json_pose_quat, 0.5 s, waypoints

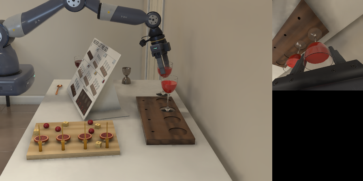R 785 -63 990, 29 -13 -95, 43 90 0, 68. Base. Camera 536 -1471 1348, 8 95 -31, 100 -8 3
{"arm": {"position": [0.785, -0.063, 0.990], "rotation": [0.155, 0.216, 0.963, -0.033], "gripper": 0.068}, "base": [0.000, 0.000, 0.000]}

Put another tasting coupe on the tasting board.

{"arm": {"position": [0.785, -0.069, 0.984], "rotation": [0.154, 0.218, 0.963, -0.033], "gripper": 0.055}}
